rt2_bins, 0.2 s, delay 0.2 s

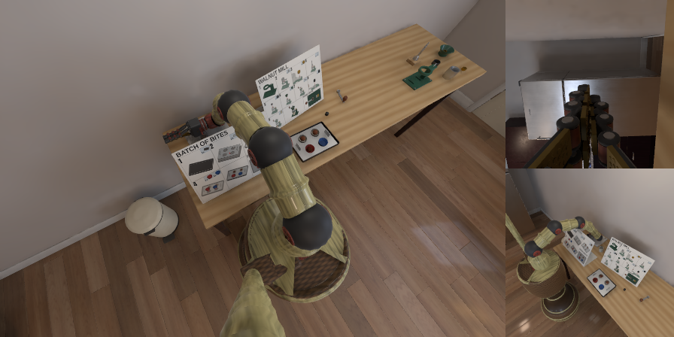R 700 311 84, -3 100 0, 1 0 -100, 0. Base. Camera 34 166 927, 36 -18 -91, -44 -90 0

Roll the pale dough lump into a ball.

0 141 123 128 128 128 128 254 128 128 128
